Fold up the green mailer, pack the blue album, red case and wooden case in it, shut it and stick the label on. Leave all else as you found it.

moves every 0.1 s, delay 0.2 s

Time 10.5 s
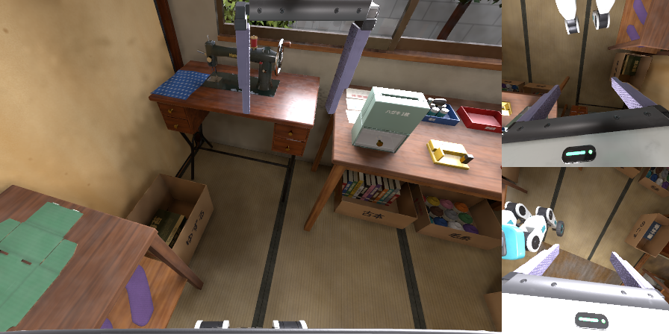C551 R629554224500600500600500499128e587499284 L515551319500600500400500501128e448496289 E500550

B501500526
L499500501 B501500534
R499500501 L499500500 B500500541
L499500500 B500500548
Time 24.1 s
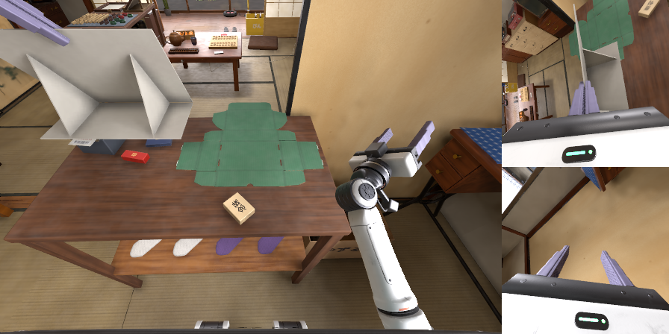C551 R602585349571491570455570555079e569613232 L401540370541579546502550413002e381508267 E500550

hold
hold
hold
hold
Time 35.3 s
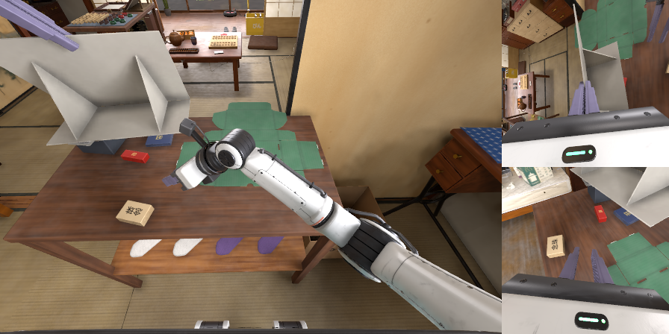C551 R447613333429566525548520585030e554593276 L401544374536579550511550414002e381508267 E500550

R544503531494508501500
R544504531494508501500
R544505531494508501500
R544506531494509501500
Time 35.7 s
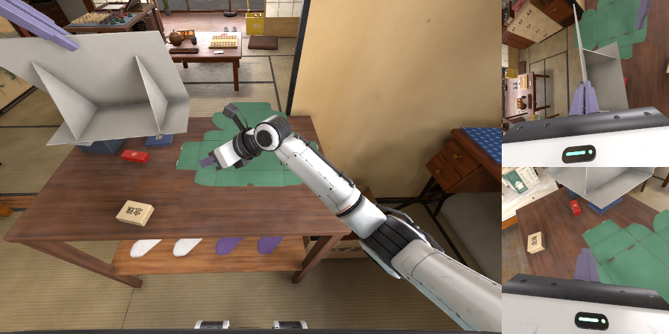C551 R466614347431567528558528577000e564592277 L401544374536579550511550414002e381508267 E500550

R543509530493511501500
R539512528492512502500
R527513519493511502500
R513511509495509501500
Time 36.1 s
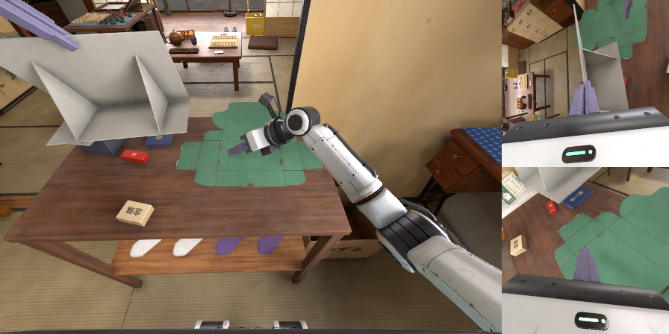C551 R486617360434568531567536565000e571589278 L401544374536579550511550414002e381508267 E500550

R505506503497505500500
hold
hold
hold
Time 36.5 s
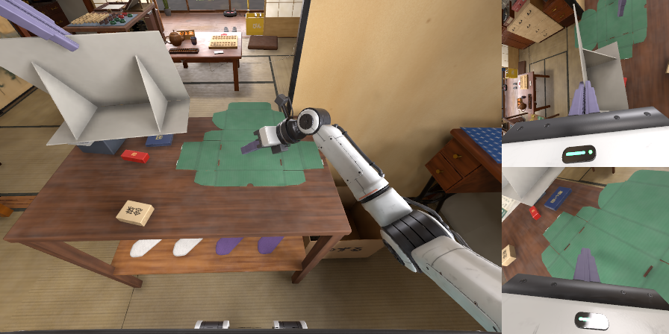C551 R494621365436569533574543553000e572589278 L401544374536579550511550414002e381508267 E500550

hold
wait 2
R499508498
R498515497
R498515498
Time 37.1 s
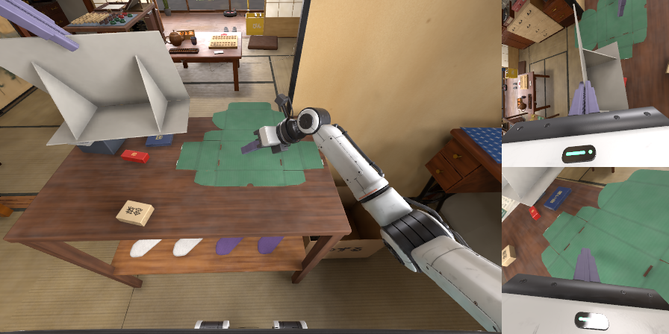C551 R494622365436570533574543553000e572590278 L401544374536579550511550414002e381508267 E500550

R499511499
R500508500
R500506500
hold
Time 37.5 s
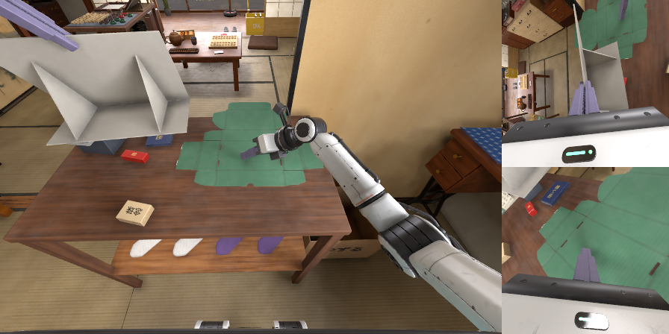C551 R493627365436570533574543553000e571591277 L401544374536579550511550414002e381508267 E500550

hold
hold
R501505491499500499500
R500506480
R500506467497499498500
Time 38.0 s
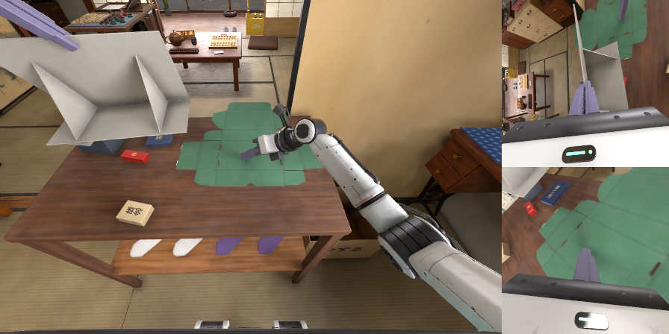C551 R493627365436569533573543553000e571592277 L401544374536579550511550414002e381508267 E500550

R500506457496498497500
R500507453496498497500
R500507453496498498500
R500507452495498498500
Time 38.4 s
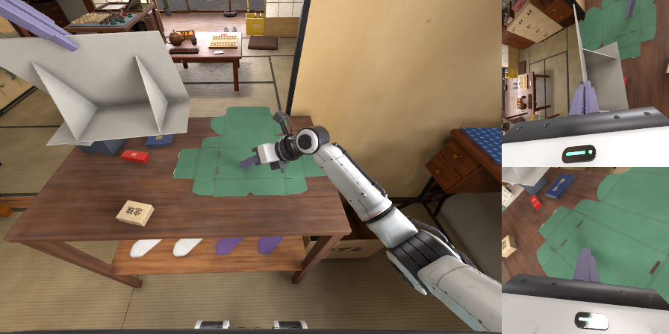C551 R493627353437571532574542553000e576596270 L401544374536579550511550414002e381508267 E500550

R500507452495498497500
R500506452495498497500
R500506452496498498500
R500507452496498498500
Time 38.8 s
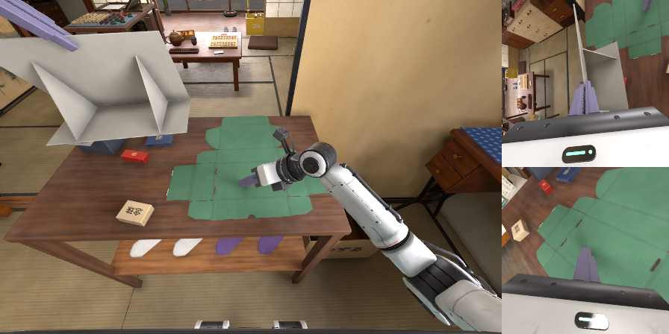C551 R492627334438573529574542553000e582601261 L401544374536579550511550414002e381508267 E500550

R500507453495498497500
R500506461
R501506471497498499500
R501506482
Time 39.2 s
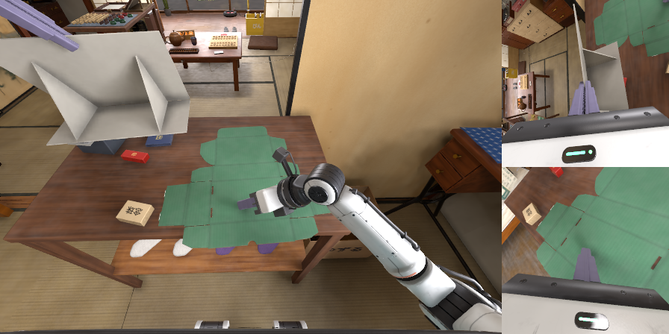C551 R492628313440576525574542553000e586604251 L401544374536579550511550414002e381508267 E500550

hold
hold
hold
R500496497
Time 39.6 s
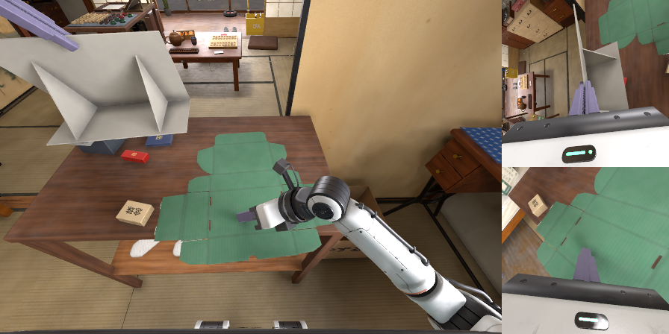C551 R492628308439576524573542553000e588604249 L401544374536579550511550414002e381508267 E500550

R501488495497500500520
R503484491495502506500
R506486485492504512500
R510491478491505515500
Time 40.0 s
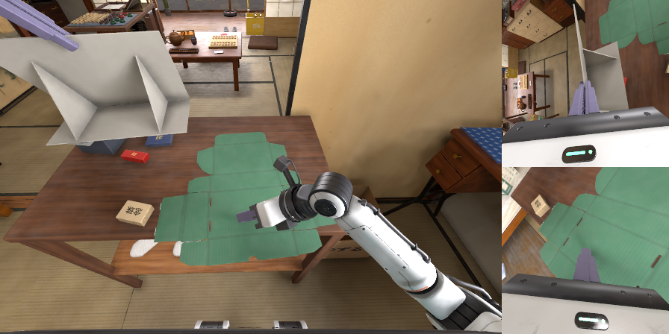C551 R492624307439576522573544552000e587604250 L401544374536579550511550414002e381508267 E500550

R512495473491505516500
R514498472491505516500
R515500472491505516500
R516501472492505516500
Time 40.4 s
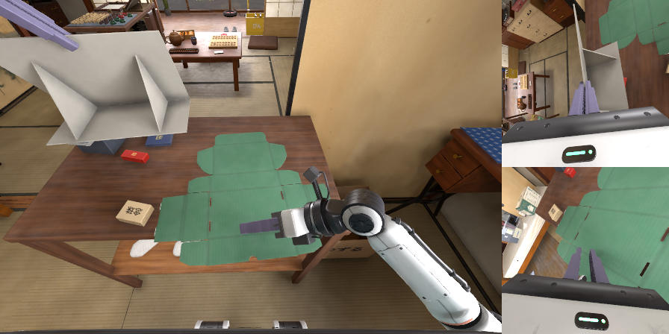C551 R497621296424563517564566539020e596604236 L401544374536579550511550414002e381508267 E500550

R517501474492506516500
R519502476492506516500
R520504478492506516500e510482455
R521505481492506516500e501485458
